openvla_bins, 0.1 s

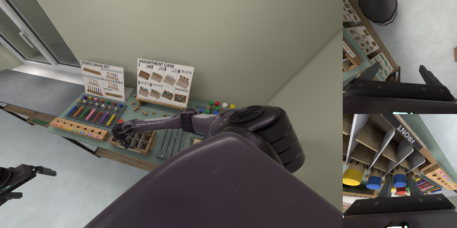R -316 107 787, -29 8 95, -87 40 -30, 42. L -556 289 486, 0 58 81, -76 53 -38, 110. Base. Head -41 54. Camera 1633, 0 -58 -81

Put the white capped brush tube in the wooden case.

128 124 122 128 128 128 98 128 128 128 128 128 128 255 128 128 128 128 128
